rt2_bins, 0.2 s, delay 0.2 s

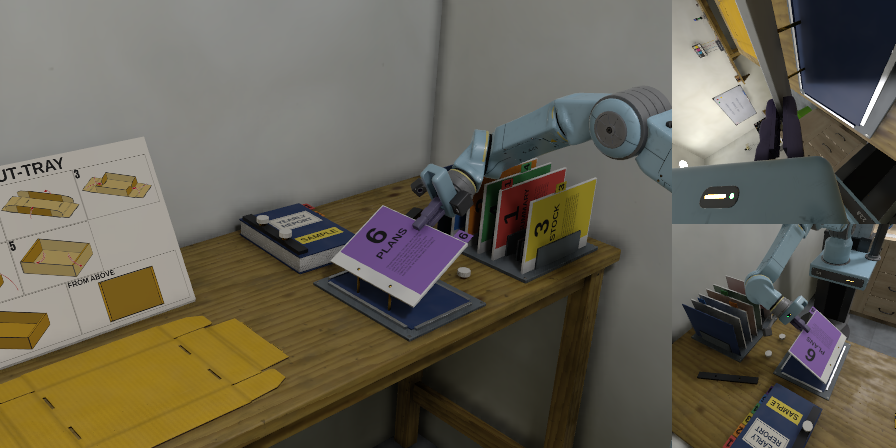R 735 107 922, 0 84 -54, 0 -54 -84, 4. Base. Camera -179 1120 1531, 68 -60 -41, -65 -76 3

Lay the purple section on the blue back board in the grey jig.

0 128 128 128 126 127 128 197 128 128 128
